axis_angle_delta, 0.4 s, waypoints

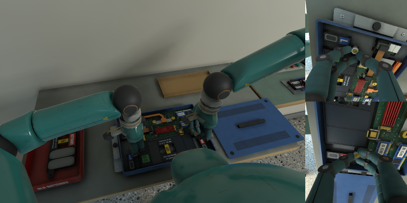R 328 -117 41, 0 2 -100, 98 20 0, 4, tips 0 -12 145, 12 11 147, -12 7 146. L 335 109 42, 0 -2 -100, 98 20 0, 2, tips 0 8 144, 12 -18 148, -12 -4 145. Base. Camera 49 127 592, 63 -17 -76, -24 -97 2

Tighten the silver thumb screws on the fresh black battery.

right position: 0.2 0.3 0.0; rotation: -0.01 0.01 -1.00 52.2; gripper: 0.0; thumb: 0.0 1.1 -0.5; index: 0.0 -1.0 -0.4; middle: 0.0 -0.4 -0.2
left position: -0.1 0.8 -0.2; rotation: 0.02 0.00 -1.00 52.7; gripper: 0.0; thumb: 0.0 -0.8 -0.3; index: 0.0 1.5 -0.4; middle: 0.0 0.2 -0.1
base: 0.0 0.0 0.1
